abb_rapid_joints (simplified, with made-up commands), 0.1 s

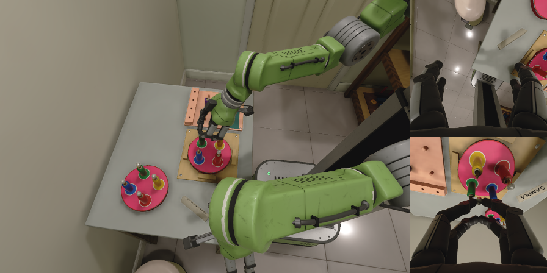R joints -33 -23 66 58 19 -92 -45, 509 36 124, 42 10 -90, -27 96 -1, 7, tips 18 -10 146, 18 13 146, -18 5 144, -18 -6 144. L joints 21 -29 78 61 124 142 -145, 426 331 164, -1 0 -100, 37 -93 -1, 126, tips 18 74 147, 18 -74 147, -18 -74 147, -18 74 147. Torso joints 800. Base. Camera 468 393 696, 6 -51 -86, -99 -11 -1
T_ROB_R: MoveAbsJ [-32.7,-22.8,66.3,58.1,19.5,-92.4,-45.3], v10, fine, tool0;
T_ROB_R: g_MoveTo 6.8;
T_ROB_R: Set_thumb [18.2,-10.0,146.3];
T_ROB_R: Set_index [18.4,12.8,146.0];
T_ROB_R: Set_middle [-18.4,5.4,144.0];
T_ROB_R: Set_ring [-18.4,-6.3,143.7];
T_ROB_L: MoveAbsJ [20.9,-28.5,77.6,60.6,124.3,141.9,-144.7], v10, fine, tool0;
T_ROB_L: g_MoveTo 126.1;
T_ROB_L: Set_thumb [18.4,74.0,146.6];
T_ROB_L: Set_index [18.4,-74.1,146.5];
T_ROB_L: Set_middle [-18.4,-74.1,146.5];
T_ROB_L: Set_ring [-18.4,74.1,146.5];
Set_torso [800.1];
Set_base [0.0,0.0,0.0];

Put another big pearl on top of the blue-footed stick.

T_ROB_R: MoveAbsJ [-35.1,-12.8,62.7,50.6,18.1,-90.9,-43.4], v400, fine, tool0;
T_ROB_R: g_MoveTo 0.0;
T_ROB_R: Set_thumb [18.2,2.6,140.2];
T_ROB_R: Set_index [18.4,-5.2,138.0];
T_ROB_R: Set_middle [-18.4,-7.1,137.9];
T_ROB_R: Set_ring [-18.4,6.2,137.7];
T_ROB_L: MoveAbsJ [20.9,-28.6,77.7,60.6,124.4,141.9,-144.8], v10, fine, tool0;
Set_base [0.1,0.0,0.0];
